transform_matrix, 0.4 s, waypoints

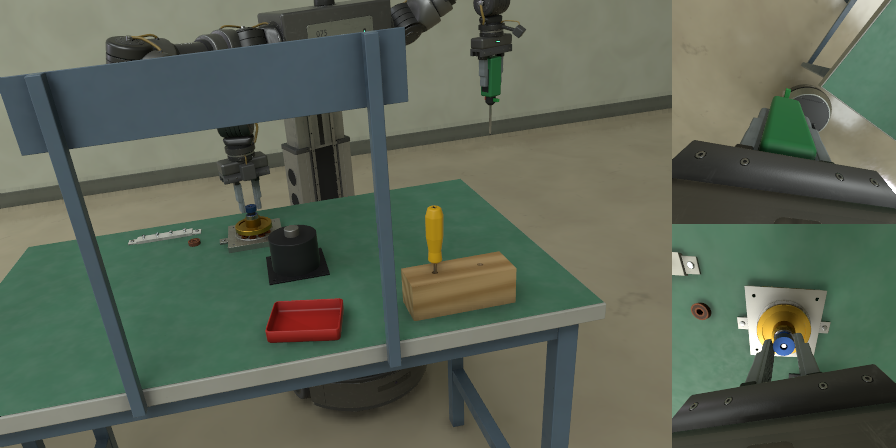R 370 -432 85, 0 0 -100, 7 100 0, 29. L 395 316 255, 0 0 -100, 0 -100 0, 42. Base. Camera 1594 -835 575, -81 42 -41, 49 86 -10
right matrix: -0.998 0.068 -0.003 0.370 0.068 0.998 0.000 -0.432 0.003 0.000 -1.000 0.085; gripper: 0.029
left matrix: 1.000 0.000 -0.001 0.395 0.000 -1.000 -0.003 0.316 -0.001 0.003 -1.000 0.255; gripper: 0.042
base: 0.000 0.000 0.000

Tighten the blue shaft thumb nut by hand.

right matrix: -0.997 0.075 -0.003 0.370 0.075 0.997 0.000 -0.432 0.003 0.000 -1.000 0.085; gripper: 0.040
left matrix: 1.000 0.000 -0.001 0.396 0.000 -1.000 -0.004 0.316 -0.001 0.004 -1.000 0.255; gripper: 0.030
